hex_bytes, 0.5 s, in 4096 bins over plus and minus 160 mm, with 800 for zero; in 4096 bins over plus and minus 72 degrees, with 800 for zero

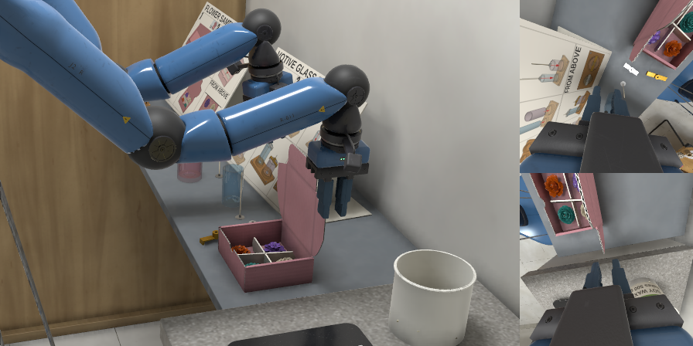R 157 663 1341, -1 100 5, 94 0 33, 22. L 59 651 1646, 15 99 3, -79 14 -60, 22. Base. Camera 848, 2 41 91, 100 -5 0

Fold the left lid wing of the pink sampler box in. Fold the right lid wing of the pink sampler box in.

800800800800800800C50A0F93389D7148099B9C43800800800
